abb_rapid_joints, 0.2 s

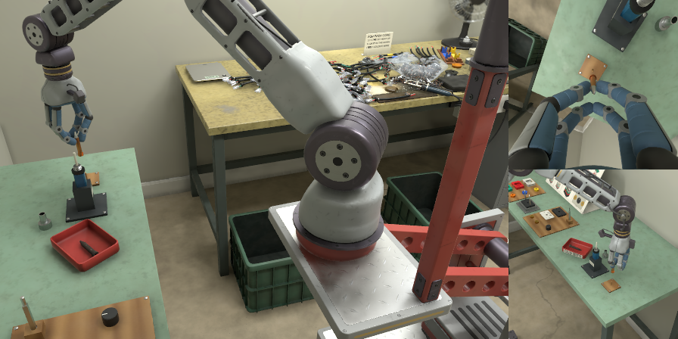R joints 42 43 77 0 60 -73, 788 -447 125, 1 0 -100, 86 51 1, 4, tips 18 -9 147, 18 11 147, -18 5 146, -18 -6 146. Torso joints 367. Camera 665 598 613, -27 -81 -52, -95 31 0
MoveAbsJ [42.4,42.8,77.3,0.3,59.5,-73.5], vmax, fine, tool0;
g_MoveTo 4.2;
Set_thumb [18.2,-9.3,146.8];
Set_index [18.4,10.9,146.6];
Set_middle [-18.4,4.5,145.7];
Set_ring [-18.4,-6.0,145.6];
Set_torso [366.6];

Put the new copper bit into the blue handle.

MoveAbsJ [42.3,40.1,74.4,0.3,65.3,-73.3], vmax, fine, tool0;
g_MoveTo 0.0;
Set_thumb [18.2,4.6,140.1];
Set_index [18.4,-10.1,136.6];
Set_middle [-18.4,-12.2,136.4];
Set_ring [-18.4,11.0,136.7];
